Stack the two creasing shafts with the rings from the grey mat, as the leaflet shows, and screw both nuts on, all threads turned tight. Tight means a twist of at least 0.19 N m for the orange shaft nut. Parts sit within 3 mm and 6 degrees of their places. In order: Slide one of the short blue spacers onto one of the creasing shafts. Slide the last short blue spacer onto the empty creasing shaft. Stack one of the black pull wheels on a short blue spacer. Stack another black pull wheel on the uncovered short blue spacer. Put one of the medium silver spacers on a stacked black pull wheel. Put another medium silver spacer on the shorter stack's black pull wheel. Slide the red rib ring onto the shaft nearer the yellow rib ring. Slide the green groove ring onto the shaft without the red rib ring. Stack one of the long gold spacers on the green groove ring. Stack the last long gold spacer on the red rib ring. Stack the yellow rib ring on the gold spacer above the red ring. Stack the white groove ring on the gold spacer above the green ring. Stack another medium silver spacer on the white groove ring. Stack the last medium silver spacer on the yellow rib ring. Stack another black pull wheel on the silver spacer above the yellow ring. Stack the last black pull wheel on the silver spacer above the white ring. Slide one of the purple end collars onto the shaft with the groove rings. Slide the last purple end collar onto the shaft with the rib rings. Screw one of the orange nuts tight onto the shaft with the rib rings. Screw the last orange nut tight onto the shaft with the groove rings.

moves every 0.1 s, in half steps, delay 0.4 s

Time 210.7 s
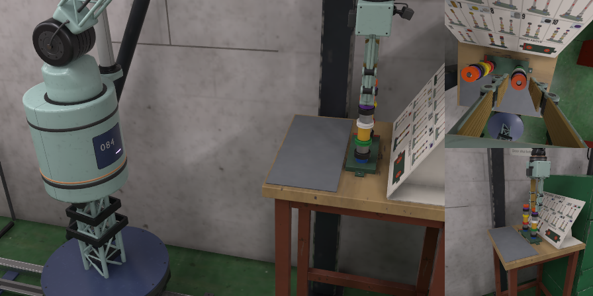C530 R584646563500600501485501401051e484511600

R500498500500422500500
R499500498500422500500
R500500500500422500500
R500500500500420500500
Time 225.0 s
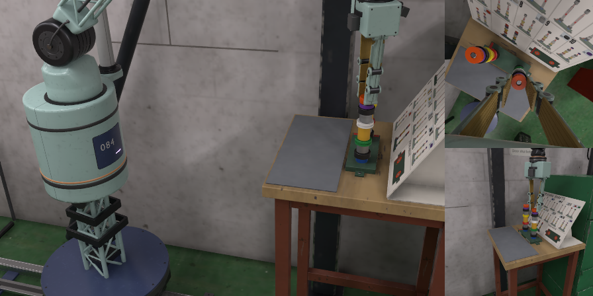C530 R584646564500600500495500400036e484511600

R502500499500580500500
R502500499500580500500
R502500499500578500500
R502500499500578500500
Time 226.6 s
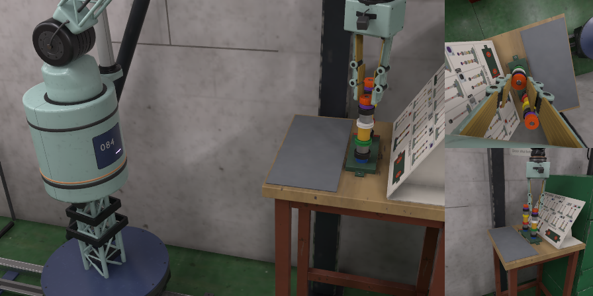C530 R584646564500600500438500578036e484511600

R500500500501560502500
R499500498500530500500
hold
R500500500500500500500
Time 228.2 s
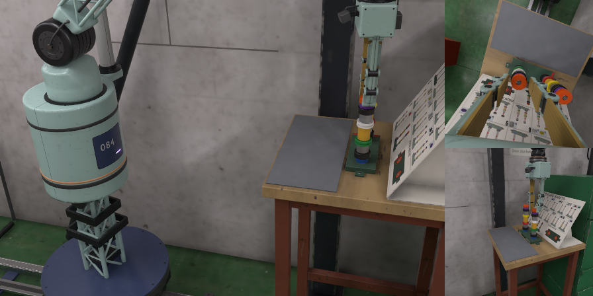C530 R584646563500600500503500600051e484512600

R500500500500420500500
R500500500500420500500
R500500500500420500500
R500500500500420500500
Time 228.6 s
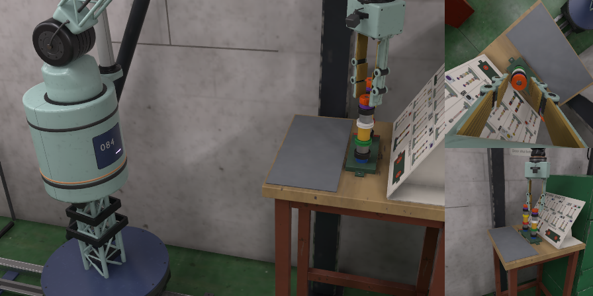C530 R584646564500600500446500584051e484512600

R500500500500420500500
R500500500500420500500
R500500500500420500500
R500500500500420500500
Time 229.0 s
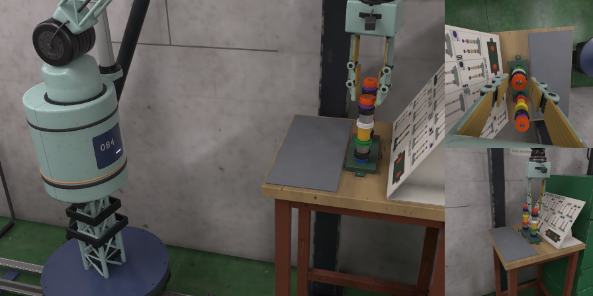C530 R584646564500600500407500537051e484511600

R500500500500420500500
R500500500500420500500
R500500500500420500500
R500500500500420500500
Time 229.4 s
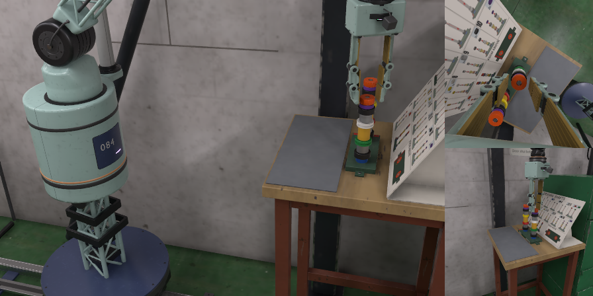C530 R584646564500600500403500476051e484511600

R500500500500420500500
R500500500500420500500
R500500500500420500500
R500500500500420500500
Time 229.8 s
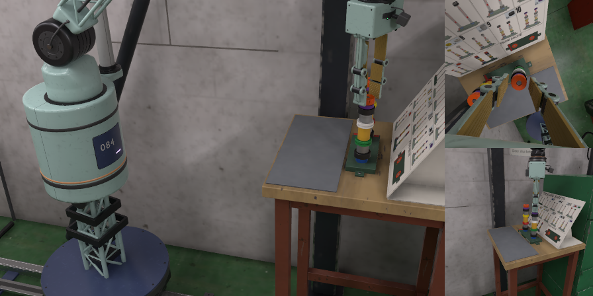C530 R584646564500600500434500424051e484511600

R500500500500420500500
R500500500500420500500
R500500500500420500500
R499500498500420500500
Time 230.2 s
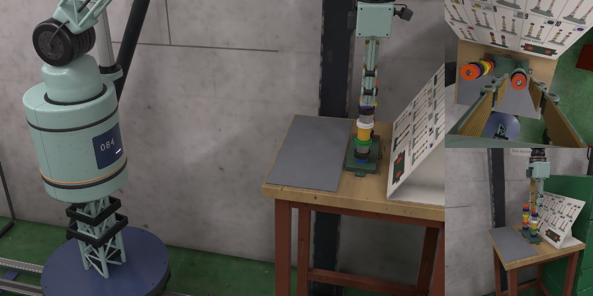C530 R584646564500600500483500402051e484511600

R499500498500420500500
R500500500500420500500
R501500502500420500500
R500500500499420498500
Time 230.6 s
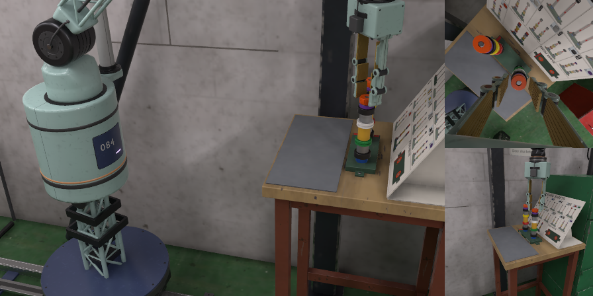C530 R584646564500600501550500413051e484512600

R500500500499420498500
R500500500500422500500
R500500500500420500500
R500500500500420500500
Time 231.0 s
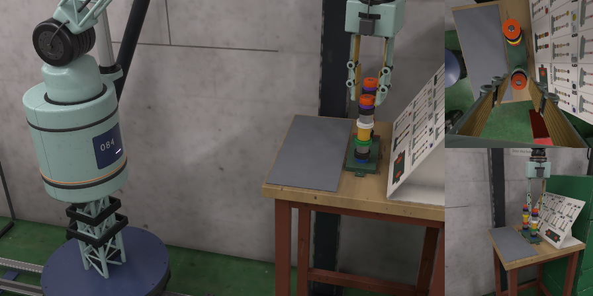C530 R584646564500600501591500458051e484511600

R500500500500440500500
R502502499500472500500
hold
R500498500500500500500
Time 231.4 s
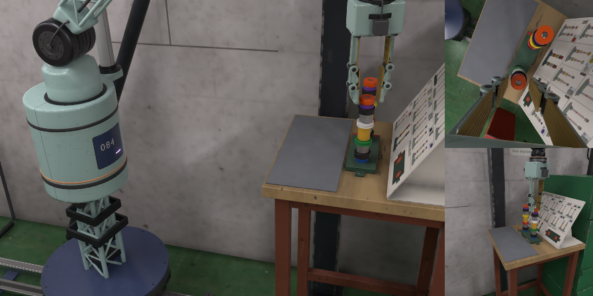C530 R584646563500600500598500518051e484511600

R500500500500500500478
hold
hold
hold
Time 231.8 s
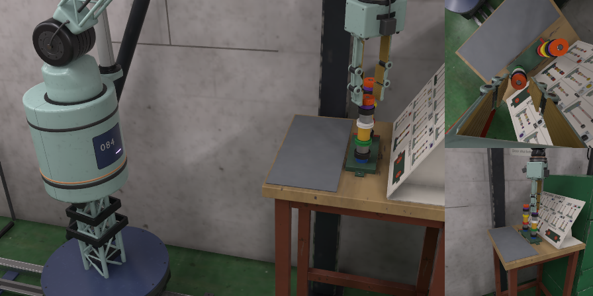C530 R584647563500600500593500538051e484512600

hold
hold
R500500500500520500500
R500500500500552500493
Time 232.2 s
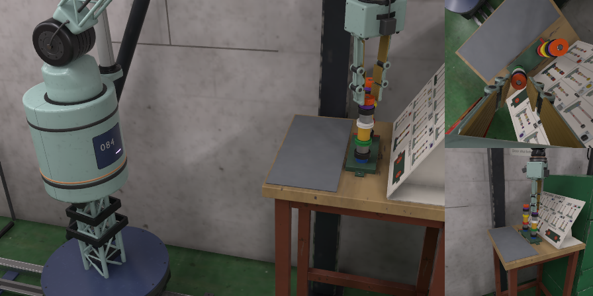C530 R584647563500600500593500538036e484512600

R500500500500574500500
R500500500500580500500
R500500500500582500500
R500500500500582500500
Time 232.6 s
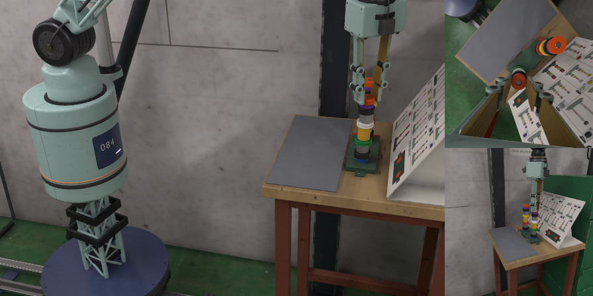C530 R584647563500600500598500520036e484512600

R501500502500580500500
R501500502500580500500
R501500502500582500500
R501500502500582500500
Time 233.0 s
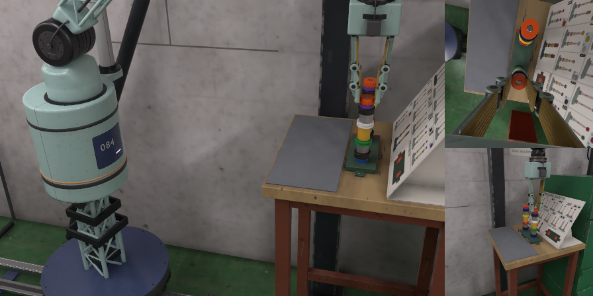C530 R584647563500600500591500459036e484511600

R503500501500582500500
R503500501500582500500
R502500499500580500500
R502500499500580500500
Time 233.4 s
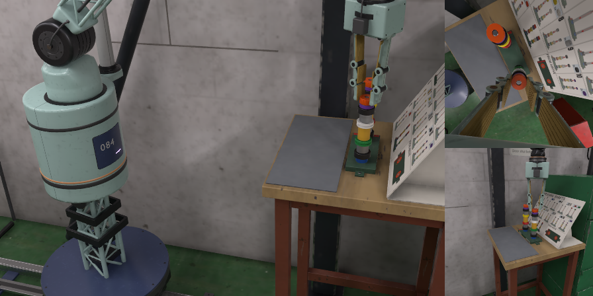C530 R584647563500600500550500414036e484511600

R502500499500580500500
R503500501500582500500
R502500499500582500500
R502500499499580498500
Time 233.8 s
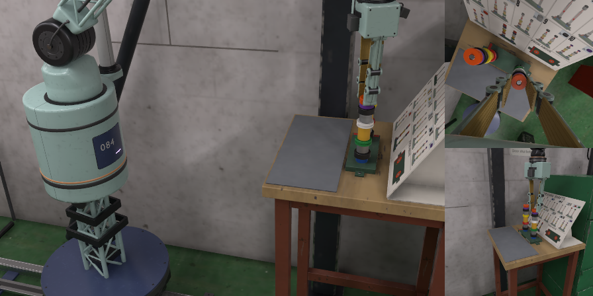C530 R584647564500600500491500400036e484512600

R502500499499580498500
R502500499500582500500
R502500499500582500500
R502500499500580500500
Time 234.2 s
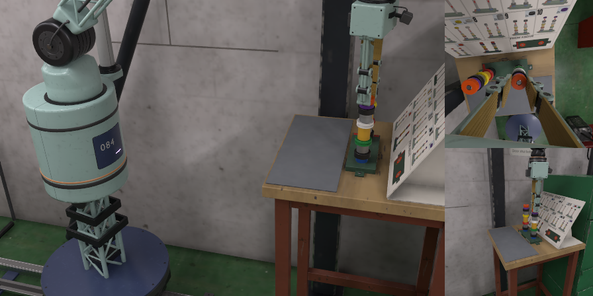C530 R584647564500600500435500424036e484512600

R501500497499580498500
R501500497500582500500
R501500497500582500500
R501500497500582500500
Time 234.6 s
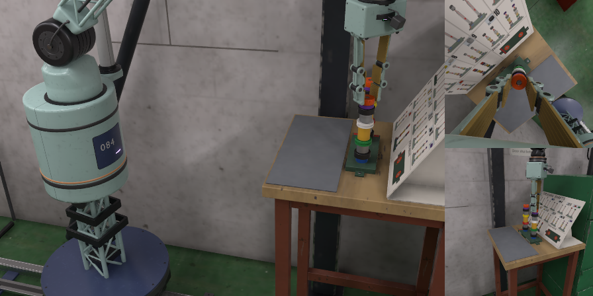C530 R584647564500600500405500469036e484512600

R501500497499582498500
R501500497500584500500
R503500501498586501500
R503500501499584503500
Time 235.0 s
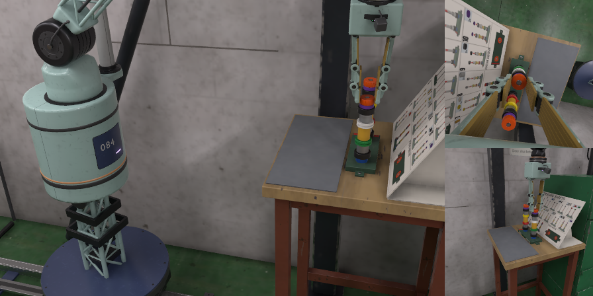C530 R584647564500600500407500537037e484512600

R503500501498562497500
R500500500498532497500
R500500500
hold
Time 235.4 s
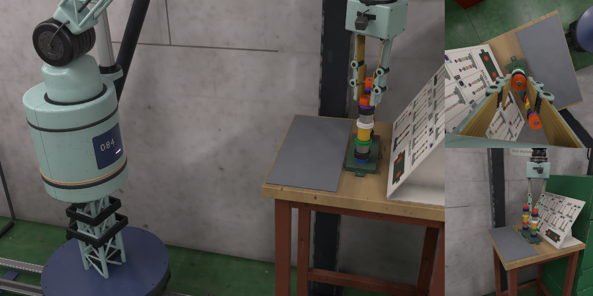C530 R584647564498600501446498584037e485513600

hold
R500500500500500500523
hold
hold
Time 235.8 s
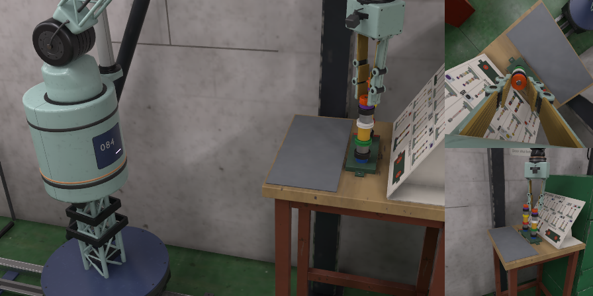C530 R584647564500600500458500591037e484512600

hold
hold
hold
R500488500
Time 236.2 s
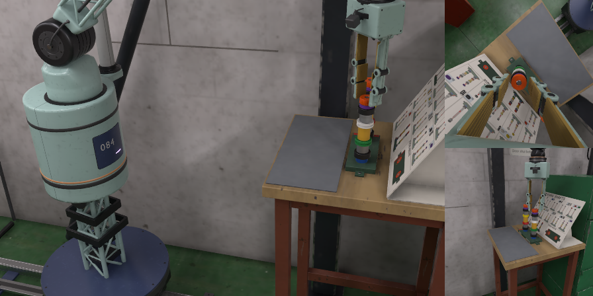C530 R584647564500600500458500591060e484512600

R500470500
R497446499
R494428502
R480418506500500500540
R462420512500500500540
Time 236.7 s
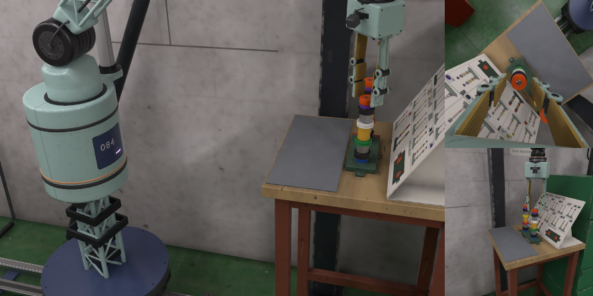C530 R584646564500600500458500591060e484511601

R448432516501500502540
R440444519501500502540
R448458519501500502540
R460470513502500503540
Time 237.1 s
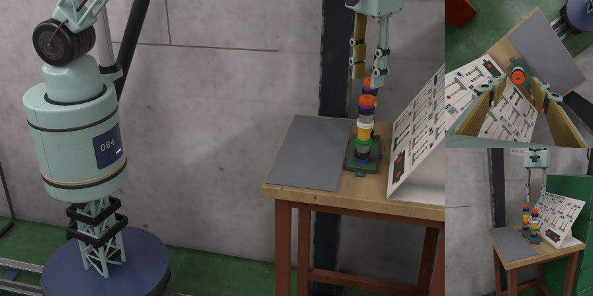C530 R581629565501600499458501591063e475502604

R478484508502500503540
R491496501502500503540
R497500502501500504535
hold
